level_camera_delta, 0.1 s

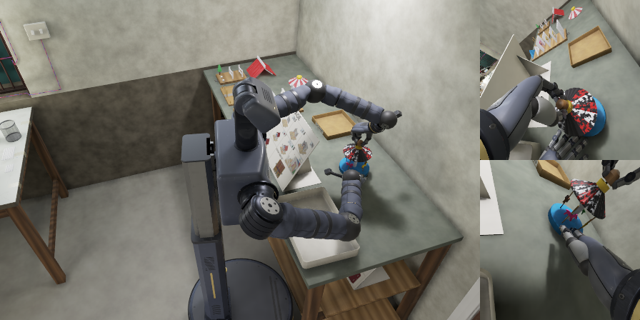R 456 1269 1160, 3 100 4, 49 -5 87, 30, tips 56 104 74, 26 143 97, 5 154 102, -18 145 98, -40 123 85. L 512 1105 1307, 0 100 1, 59 1 -81, 17, tips 13 -30 124, 24 -62 126, 7 -62 125, -10 -43 56, -22 -42 51. Base. Camera 1273, -2 68 74, 100 3 0

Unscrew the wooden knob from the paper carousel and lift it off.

R499508496495500503485t500500500i500500500m500484514r500500500l500499501 L502501501500450500485t506481494i499509497m500507497r500500500l500500500 B500500500
